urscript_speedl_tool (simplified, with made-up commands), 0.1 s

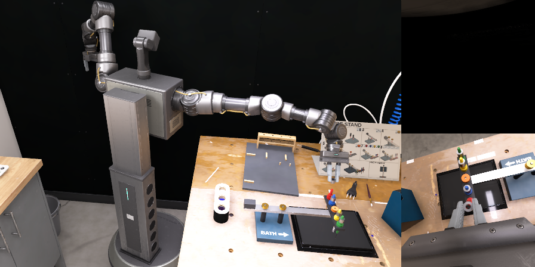R 598 877 1100, -5 82 -57, -100 0 9, 19. L -672 738 2002, 0 100 0, 90 0 -44, 110. Base. Camera 1083, 1 51 86, 100 -2 0

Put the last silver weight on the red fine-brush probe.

right: speedl(in_tool([0.015, -0.001, 0.026, 0.00, 0.00, 0.00]), a=5)
right: rq_move(215)
left: speedl(in_tool([0.000, 0.000, 0.000, 0.00, 0.00, 0.00]), a=5)
left: rq_move(0)
set_base([0.000, 0.000, 0.00])
